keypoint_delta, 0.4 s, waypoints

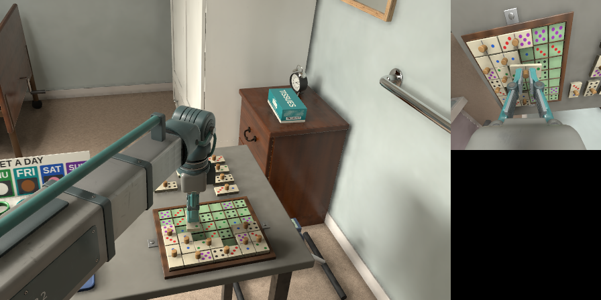R -47 618 692, 0 100 0, -13 0 99, 11. Base. Camera 1485, 2 54 84, 100 -4 0

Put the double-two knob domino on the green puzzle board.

R511511493503499505498499495 B500500500
